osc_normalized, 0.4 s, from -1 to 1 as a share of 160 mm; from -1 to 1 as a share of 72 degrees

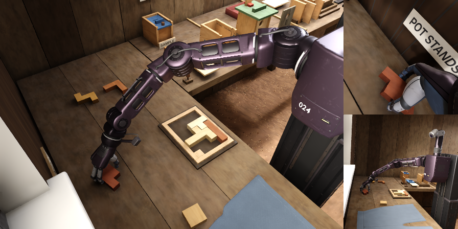R 611 -341 25, -1 0 -100, 96 27 -1, 60, tips 13 4 105, 20 76 106, 5 76 105, -8 34 55, -18 33 49. Base. Camera 707 179 795, -40 -57 -72, -81 58 -1

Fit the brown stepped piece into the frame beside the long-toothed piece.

[0.006, 0.001, -0.004, 0.000, 0.000, 0.000, -0.65, -0.001, -0.005, -0.007, 0.000, 0.000, 0.000, 0.000, 0.010, 0.004, 0.000, 0.000, 0.000, 0.000, 0.000, 0.000, 0.000, 0.000, 0.000]
